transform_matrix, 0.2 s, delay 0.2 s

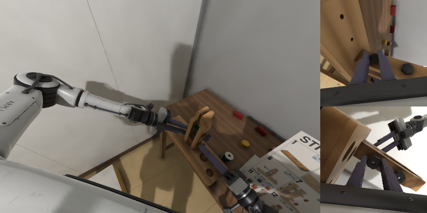R 382 -112 83, 69 73 -2, -30 30 91, 35. L 458 -27 84, 20 -88 -43, 36 -35 87, 22. Base. Head 15 47. Camera 147 21 562, 66 18 -73, 26 -97 0
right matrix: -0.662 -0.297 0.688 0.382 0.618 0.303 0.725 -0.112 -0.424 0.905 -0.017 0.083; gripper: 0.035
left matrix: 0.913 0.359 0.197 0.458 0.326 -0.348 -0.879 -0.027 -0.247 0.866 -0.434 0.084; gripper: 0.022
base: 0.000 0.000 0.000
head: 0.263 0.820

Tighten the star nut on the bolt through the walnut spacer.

right matrix: -0.659 -0.303 0.689 0.382 0.623 0.294 0.725 -0.112 -0.422 0.907 -0.005 0.084; gripper: 0.050
left matrix: 0.915 0.356 0.191 0.457 0.321 -0.352 -0.879 -0.027 -0.246 0.866 -0.436 0.083; gripper: 0.000
head: 0.262 0.820
